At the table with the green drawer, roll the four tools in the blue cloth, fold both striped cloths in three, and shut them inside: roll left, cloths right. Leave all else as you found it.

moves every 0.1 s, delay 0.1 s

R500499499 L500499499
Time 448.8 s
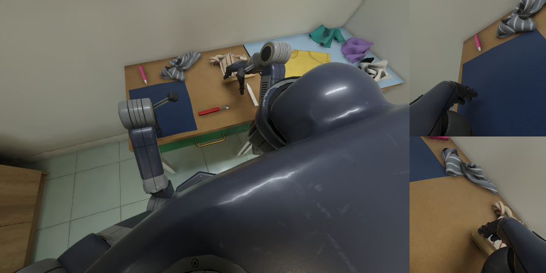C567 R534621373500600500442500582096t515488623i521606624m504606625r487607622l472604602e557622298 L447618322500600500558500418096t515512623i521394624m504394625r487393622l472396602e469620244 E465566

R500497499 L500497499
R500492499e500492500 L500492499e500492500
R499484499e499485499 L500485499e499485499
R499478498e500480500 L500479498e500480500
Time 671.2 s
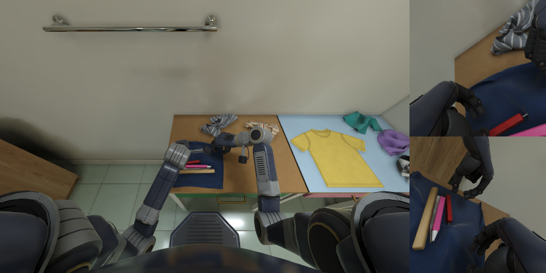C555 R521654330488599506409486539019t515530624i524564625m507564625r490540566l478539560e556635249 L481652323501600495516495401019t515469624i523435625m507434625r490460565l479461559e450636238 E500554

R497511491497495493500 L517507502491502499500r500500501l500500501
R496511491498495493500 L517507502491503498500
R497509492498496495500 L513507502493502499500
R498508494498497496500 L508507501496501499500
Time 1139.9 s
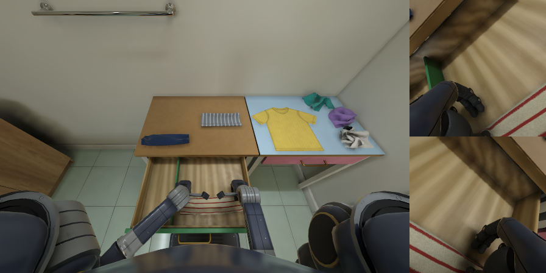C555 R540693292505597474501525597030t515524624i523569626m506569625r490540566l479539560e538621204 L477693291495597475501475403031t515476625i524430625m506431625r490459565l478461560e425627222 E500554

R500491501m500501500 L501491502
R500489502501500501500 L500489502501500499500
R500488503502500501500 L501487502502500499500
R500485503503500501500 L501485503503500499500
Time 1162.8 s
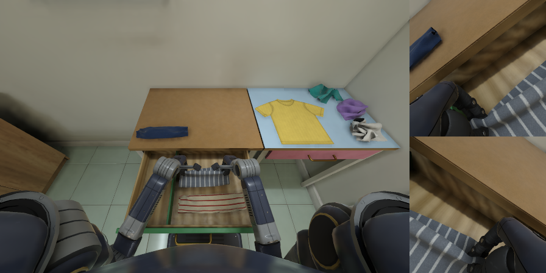C555 R522670313487598483498517599000t515533624i523547625m506547624r490543556l478541551e545634221 L471670313505598483499483401000t515468624i524453624m506454625r490457556l478459551e433634228 E500554

R498502501 L498502501
hold
hold
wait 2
L499500499
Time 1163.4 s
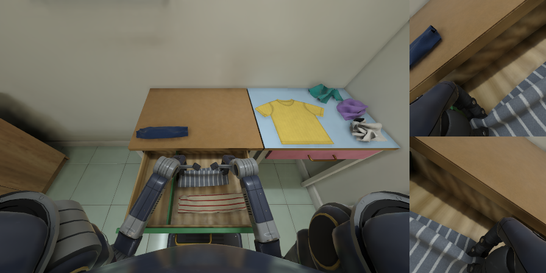C555 R521671313486598483498517599000t515533624i523547625m506547624r490543556l478541551e545634222 L470671314504598483499483401000t515468624i524453624m506454625r490457556l478459551e433634228 E500554

R500501500 L499501500499500501500
R499503502500500501500 L499502501
R499504503 L499502502
R499504504 L499503502
R498504504 L498503502
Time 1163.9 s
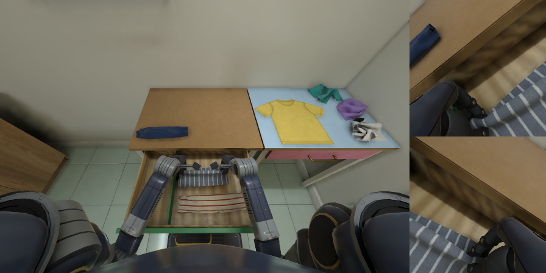C555 R521672314486598483498517599000t515533624i523547625m506547624r490543556l478541551e545634223 L470672314503598482499482402000t515468624i524453624m506454625r490457556l478459551e434635229 E500554

R498504503500500501500 L498503503499500501500
R498505503 L498503503
R499505504 L499504502
R499504503500500501500 L499504502500500501500
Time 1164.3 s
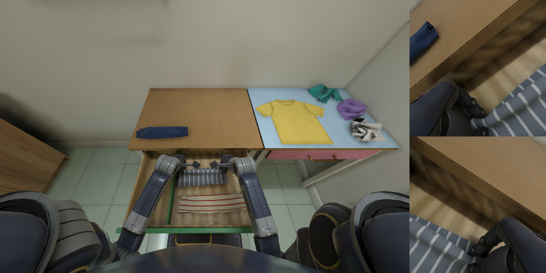C555 R520675316485597483498517599000t515533624i523547625m506547624r490543556l478541551e546635225 L469674316503598481499481402000t515468624i524453624m506454625r490457556l478459551e435635230 E500554

R499504502 L499503502499500501500
R500505502 L500503502
R500505502500500501500 L500503502499500501500
R500504502 L500503501
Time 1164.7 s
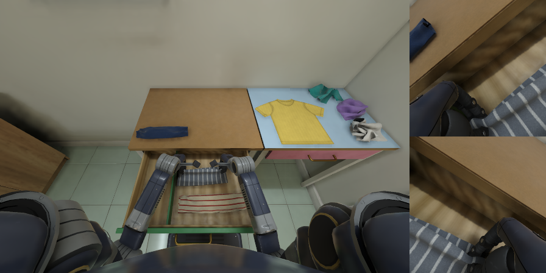C555 R520677318484597483498517598000t515533624i523547625m506547624r490543556l478541551e546635226 L469675317502598480500480402000t515468624i524453624m506454625r490457556l478459551e437635231 E500554

R500503502 L500502500
L500501500
hold
R501500499
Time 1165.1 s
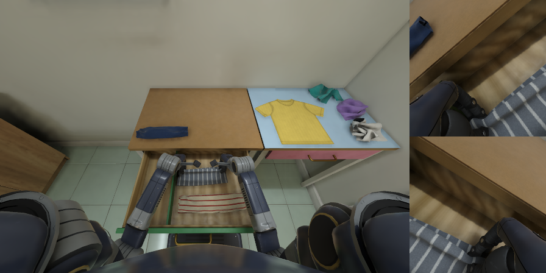C555 R520678319483597483498517598000t515533624i523547625m506547624r490543556l478541551e547635227 L468677317501598479500479402000t515468624i524453624m506454625r490457556l478459551e437636232 E500554

Lt500493498i499502499m500503498
Lt500496499i499501500m500502499r500500501l501500501
Lr500501502l501501502
Lr500501503
Ll500501502
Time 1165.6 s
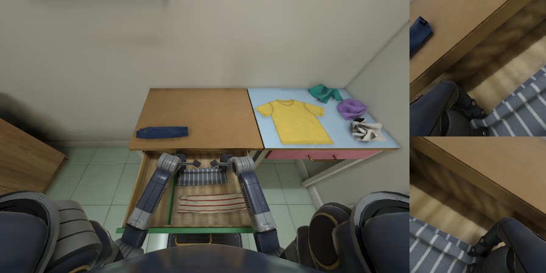C555 R520679319483597483498517598000t515533624i523547625m506547624r490543556l478541551e547635226 L468677317501598479500479402001t515468624i524452625m506453625r490458557l479459552e437636232 E500554

Lt500495499r500500502
Rt501510497i499497499m500499499r500500501 Lt500496499i500501500m500501499l500500501
R500499500501500500500t501505499i501505501m500506501r500498504l501499502 L500500500501500500500t500498499i501494501m500494500r500500502l500500502
R500499501502500500500t500498500i501514501m501514501r500497508l501499505 L500500501502500500500t500502500i501486502m500485500r500500504l501502503
R500499502503501500500t500495500i500513500m500516501r500498505l501498507 L500499503503500500500t500503500i501483501m500483500l501502503
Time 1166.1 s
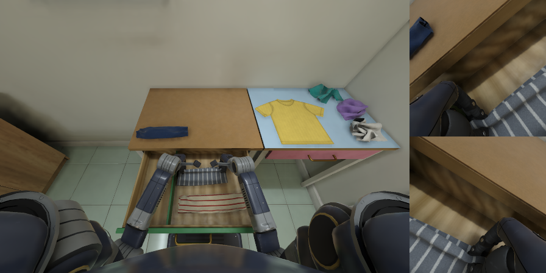C555 R520678319483597484498516599001t515534624i524549625m506551624r490542558l479541552e546635226 L469677318501598480500480402003t515468624i524451625m506450625r490459561l478460555e437635231 E500554

R500498503504501500500i500511499m500512501l500499506 L500499504505500500500i500485500r500500504l501501503
R500498503505500500500i500509500r500500502 L500499503505500500500i499493499r500500503
R500498503505501500500 L500499503505500500500r500501503
R500498503504501500500i500503500r500500502l500500501 L501499504505500500500r500501503l500499501
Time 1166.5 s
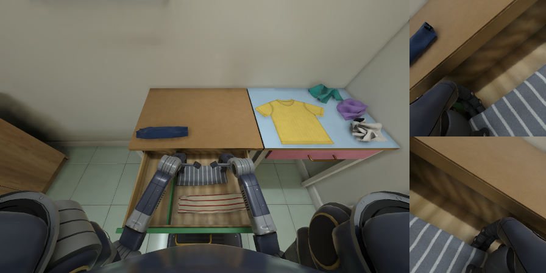C555 R520678321483598490498510599020t515529624i524564625m506565625r490540563l479539559e546635224 L469677320500599487500487401021t515471624i524435626m507435625r490459565l479462559e436635230 E500554

R500499503504500500500r500500502 L501499503504500500500r500501502
R500499502503500500500 L500500502503500500500r499500500
L500500501502500500500r500500499
hold
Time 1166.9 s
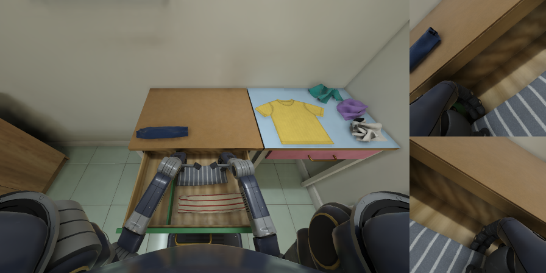C555 R520678322483598494499506600022t515528624i524565625m506565625r490540566l479539560e545634223 L469677322500600492500492400022t515471624i523435626m507435625r490460567l479461559e435635229 E500554

hold
R500498500501501500500 L500498499501500500500
R500496500 L500495499502500500500
R500493499502500500500 L500492499502500500500
R500490499503500500500 L500491499503500500500
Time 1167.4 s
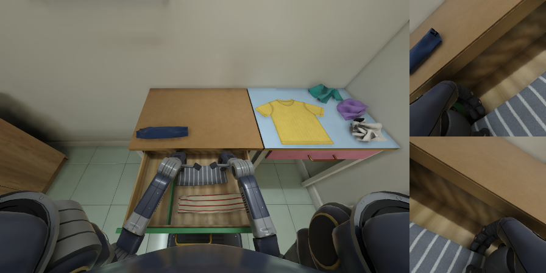C555 R520677322483598495500505600022t515528624i524565625m506565625r490540566l479539560e545634223 L469676322500600494500494400022t515472624i523435626m507435625r490460566l479461559e434635229 E500554

R500489498503500500500 L500490499503500500500
R500490498503500499500 L500490499503500500500
R500490499503501499500 L500490498503500500500
R500489499503501500500 L500490498503500500500
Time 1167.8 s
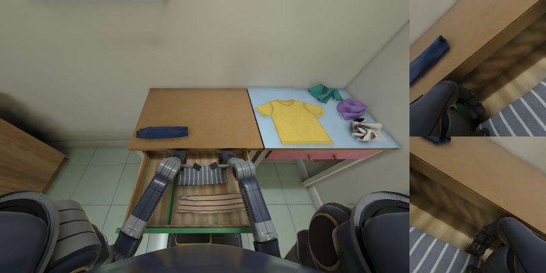C555 R520673322484599500500500600022t515528624i524565625m506565625r490540566l479539560e545633221 L469672322500600498500498400022t515471624i523435626m507435625r490460566l479461559e433634228 E500554

R500488498502500499500 L499487497503500500500
R499487496502500499500 L498485495503500500500
R498485494502501499500 L497483493502500500500
R497482492501500498500 L495482492502500500500
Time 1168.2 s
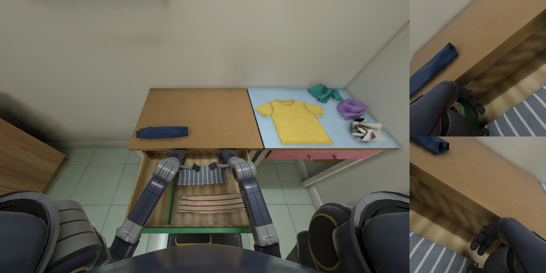C555 R520667322485599504501496600022t515528624i524565625m506565625r490540566l479539560e544633219 L468666321501600503500503400022t515471624i523435626m507435625r490460566l479461559e431633226 E500554

R496481492501500497500 L494481494
R496480494 L492480497
R495478497500500498500 L491479500
R494476500499500497500 L490478501
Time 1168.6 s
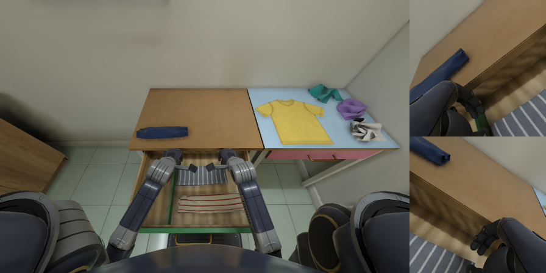C555 R520658321488599505501495600022t515528624i524565625m506565625r490540566l479539560e547630220 L468656320501600505500505400022t515471624i523435626m507435625r490460566l479461559e432630226 E500554

R493475501499500497500 L489478501499500500500
R493476501499499498500 L490479501
R495481500 L492483501
R497487499499500499500 L495488500
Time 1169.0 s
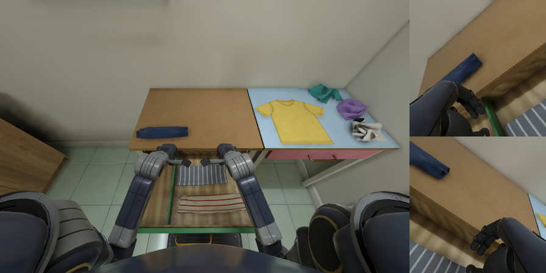C555 R515648319492600504501496600022t515528624i524565625m506565625r490540566l479539560e549636229 L461648319501600504500504400022t515471624i523435626m507435625r490460566l479461559e434634227 E500554

L497494499
R499498499
hold
hold
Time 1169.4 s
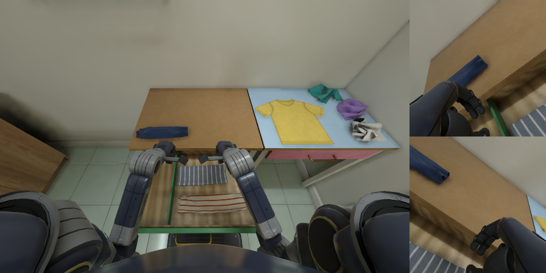C555 R515645319493600503501497600022t515528624i524565625m506565625r490540566l479539560e551636233 L459645319501600504500504400022t515471624i523435626m507435625r490460566l479461559e436635228 E500554

hold
R501495500e499495499 L501495500e499495502
R501487499e499487499 L500487500e499487502
R500479499e500481501 L500479499e501482502
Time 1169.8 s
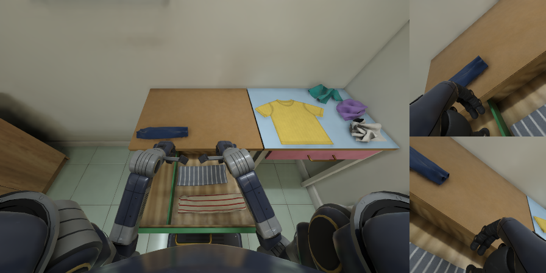C555 R515644319493600503501497600022t515528624i524565625m506565625r490540566l479539560e551636234 L459644320501600504500504400022t515471624i523435626m507435625r490460566l479461559e436635229 E500554

R500475499e502480505 L500475499e503481504
R501475499e502481505 L500476499e503481504
R500479499e500481501 L500480499e501481501
R500481500e500480500 L500481499e501481501
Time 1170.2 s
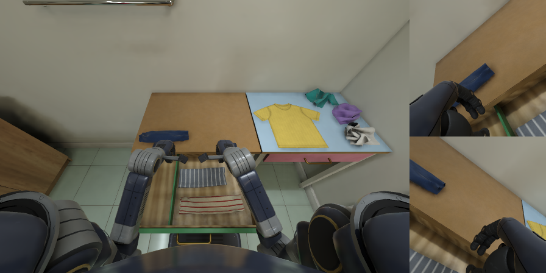C555 R517637319493600503499497600022t515528624i524565625m506565625r490540566l479539560e555632236 L461638319501600504502504400022t515471624i523435626m507435625r490460566l479461559e440630228 E500554

R500484499e499480496 L500484499e499480499
R500491499e498484493 L501491499500500500500e496483497
R500498499
hold
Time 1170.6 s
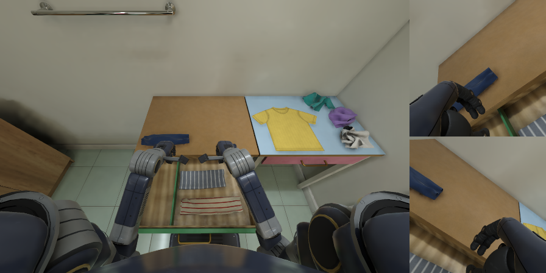C554 R513640322493600503500497600022t515528624i524565625m506565625r490540566l479539560e550631237 L458640322501600504500504400022t515471624i523435626m507435625r490460566l479461559e435630231 E500554

hold
L500498499
Rt500498500i500502500m500502500 Lt500502500i500498500m500498500
R498499501t500496500i500504500m500504500 L497499501t500504500i500496500m500496500
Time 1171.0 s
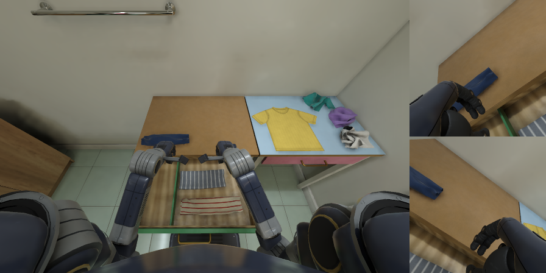C554 R513640322493600503500497600022t515528624i524566625m506565625r490540566l479539560e550631236 L458640322501600504501504400022t515471624i523435626m507434625r490460566l479461559e435630231 E500554

R494499504500500499500 L494499504
R488499510 L488499510499500500500
R482500515499500499500 L482500516
R478500519499500499500 L477500519
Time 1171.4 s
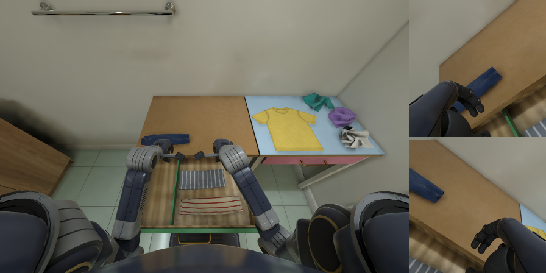C555 R513643325494600503500497600029t515525624i524569625m506569625r490540566l479539560e556634242 L457643325501600503500503400029t515475624i523431626m507431625r490460566l479461559e441633232 E500554

R476499521 L475499520499500500500
R476499520499500499500 L475499521
R476499520 L475499521
R476499521500500499500 L475499520500500500500
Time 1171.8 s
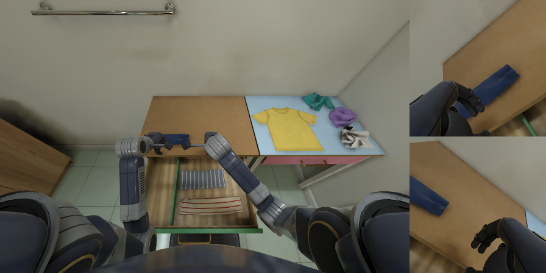C554 R499640335496600501500499600030t515525624i524569625m506569626r490540566l479539560e555629263 L443640335501600501500501400029t515475624i523431626m507431625r490460566l479461559e446632242 E500554

R476499521500500499500 L475499520499500500500
R476500520499500499500 L475501521
R476502520 L475503521
R477505520500500499500 L475505519
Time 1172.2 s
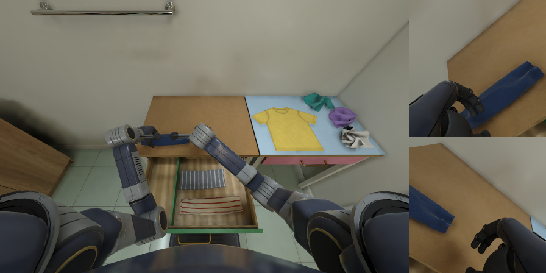C554 R488641345498600500500500600030t515525624i524569625m506569626r490540566l479539560e551623279 L431641344501600500500500400029t515475624i523431626m507431625r490460566l479461559e452630256 E500554

R477508519 L476507518
R477509518 L476509518500500501500
R477510518 L476510519
R478510518501500500500 L477509518
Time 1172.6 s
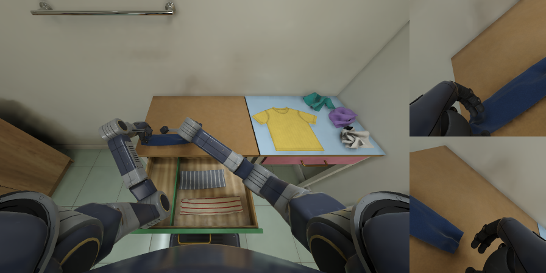C554 R477645353499600499500501600030t515525624i524569625m506569626r490540566l479539560e544617288 L420645353501600500500500400029t515475624i523431626m507431625r490460566l479461559e453627267 E500554

R479509517 L479509517
R484506512 L484507513
R490504507500499500500 L489503508
R496502503 L495501503
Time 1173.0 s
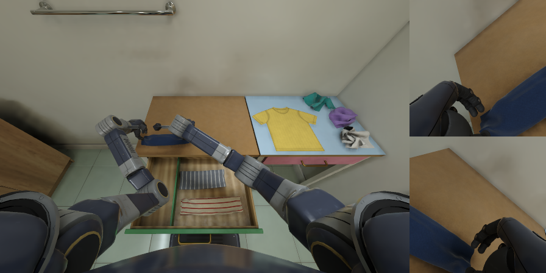C554 R469648360500600500500500600030t515525624i524569625m506569626r490540566l479539560e537612293 L412649360501600499500499400029t515475624i523431626m507431625r490460566l479461559e451624275 E500554

R500499501501500500500
hold
hold
hold
hold
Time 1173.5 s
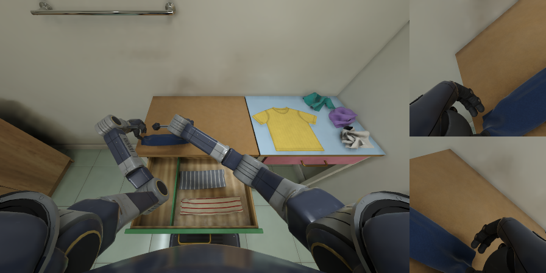C554 R468649361500600500500500600030t515525624i524569625m506569626r490540566l479539560e535611294 L411649361501600500500500400029t515475624i523431626m507431625r490460566l479461559e451624277 E500554

hold
R502500499
L502499499
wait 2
R500500499t500498500i500501500m500502500 L501500499t500502500i500498500m500499500
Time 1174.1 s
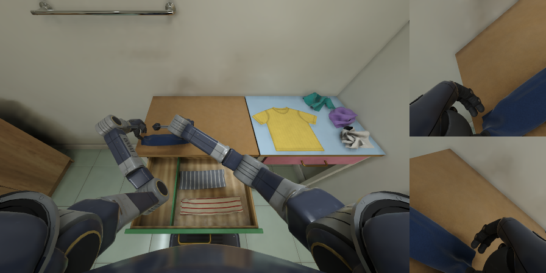C554 R468649361500600500500500600030t515525624i524569625m506569626r490540566l479539560e535611294 L411649361501600500500500400029t515475624i523431626m507431625r490460566l479461559e451624277 E500554

R500502499 L501502499
R500505500i500501500m500501500 L502505498m500499500
R500508501 L503507498
R500508502 L503508498
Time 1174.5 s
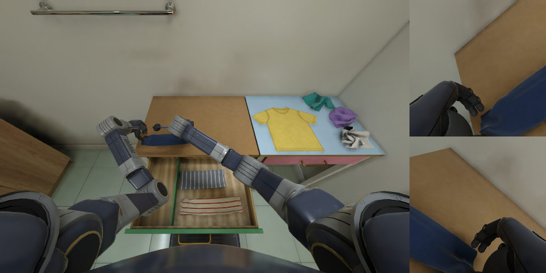C554 R468651361500600500500500600033t515523624i524570625m506571626r490540566l479539560e535611294 L411651360501600500500500400033t515477624i523429626m507430625r490460566l479461559e451624276 E500554

R500509501 L503509498
R500509501 L502509498
R501509500 L502509499
R501508499 L501509499e503500499
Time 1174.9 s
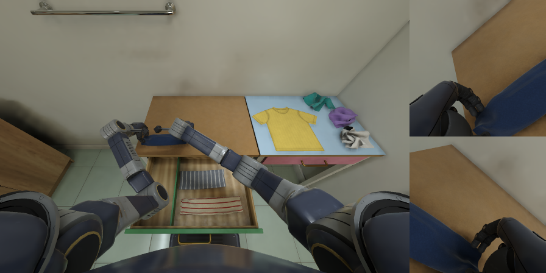C554 R468655362500600500500500600033t515523624i524571625m506571626r490540566l479539560e535611293 L412655360501600500500500400033t515477624i523429626m507429625r490460566l479461559e451625273 E500554

R501509499 L501508499
R501509499 L501508500
R501509499 L501508499
R501508499 L500508499
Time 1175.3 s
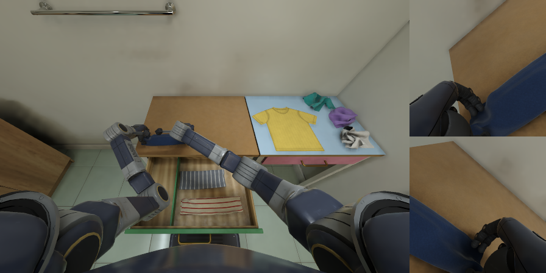C554 R468659362500600500500500600033t515523624i524571625m506571626r490540566l479539560e534612292 L412660360501600500500500400033t515477624i523429626m507429625r490460566l479461559e452625273 E500554

R501507499 L500507499
R501505500 L501505499
R501504500 L501504499
Li501500500
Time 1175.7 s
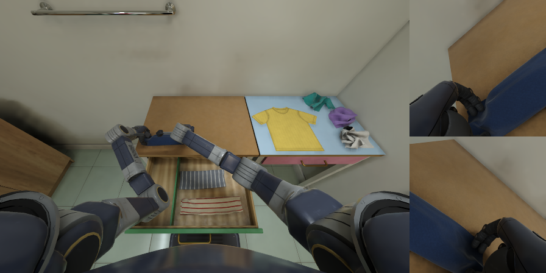C554 R468662363500600501500499600032t515523624i524570625m506570625r490540566l479539560e534613292 L412662361501600500500500400032t515477624i523430625m507430625r490460566l479461559e451626272 E500554

R501503499
Rm500502500 Lm499499501
Ri500501501 Lt500500501
Rt500500501
Rm501502501 Li500499501m500498501
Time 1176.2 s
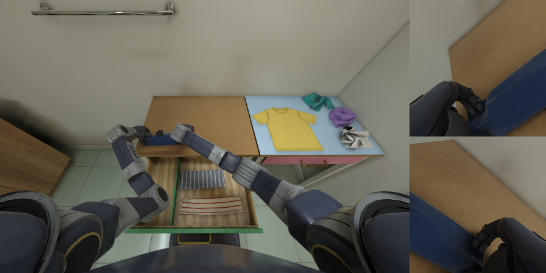C554 R467662363500600501500499600032t515523624i524570625m506570625r490540566l479539560e534613292 L412662361501600501500501400033t515478624i524430625m506430625r490460566l479461559e451626272 E500554

Ri500502500 L500504498i500498500
Rt500506500i500494500m500496501 Lt500493500i500505500m500505500
hold
Rt500507500i500493500m500495500 Lt500493499m500505500
Rt500506500i500493500m500495500 Lt500493499i500505500m500505500
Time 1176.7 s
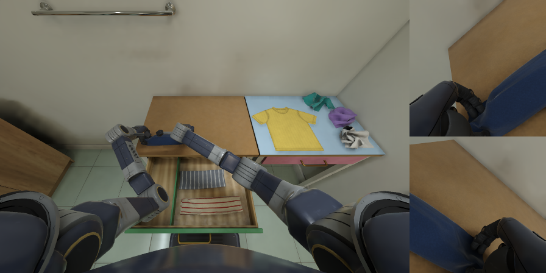C555 R471664362500600501500499600025t515527625i524566626m506567625r490540566l479539560e538615292 L416664360501600500500500400025t515473625i524434625m506434625r490460566l479461559e455628272 E500554

Rt500506500i500493500m500495500 Li500505500m500505500
Rt500507499i500493499m500495500 Li500505500m500505500
Rt500507499i500492499m500495500 Lt500496500i500505500m500505500
Rt500507499i500493499m500495500 Lt500496500i500505500m500505500
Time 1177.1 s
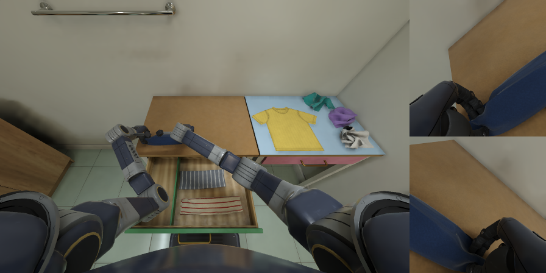C554 R467662363500600501499499600013t515532625i524558626m506561625r490540566l479539560e534612293 L412662361501600501500501400015t515469624i524439626m506439625r490460566l479461559e451626272 E500554

Ri500494500m500495500 Lt500495500i500506500m500505500
Rt500506500i499494500m500495500 Lt500494500i500506500m500505500
Rt500506500i499493499m500495500 Lt500494500i500507500m500505500
Rt500507499i499493498m500495500 Lt499493499i500508499m500506500
